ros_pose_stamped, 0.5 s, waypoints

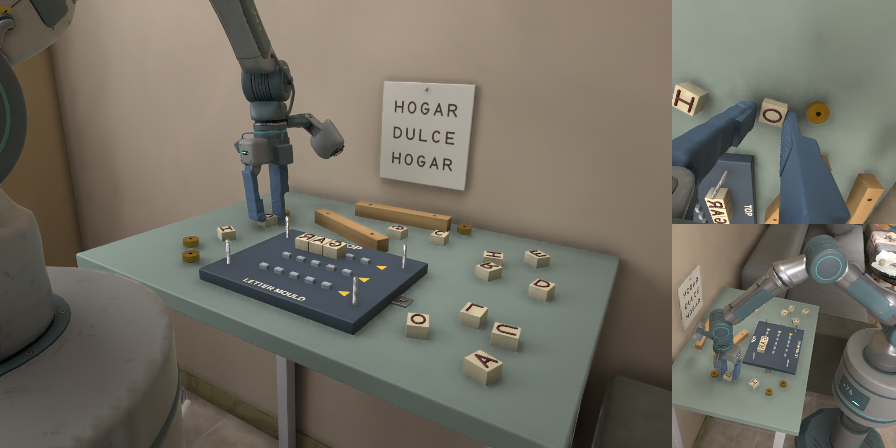R 560 -313 22, -7 -4 -100, 52 -86 -1, 34. Base. Camera -348 -220 311, 92 -22 -32, -22 -97 2
pose: {position: {x: 0.5601, y: -0.3131, z: 0.0223}, orientation: {x: 0.963, y: 0.268, z: -0.041, w: 0.008}}
gripper: {position: 0.0344}
base: {forward: 0.0000, left: 0.0000, turn_left: 0.000}

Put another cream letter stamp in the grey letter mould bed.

pose: {position: {x: 0.5588, y: -0.3122, z: 0.0149}, orientation: {x: 0.962, y: 0.268, z: -0.040, w: 0.009}}
gripper: {position: 0.0164}
base: {forward: 0.0000, left: -0.0001, turn_left: 0.000}
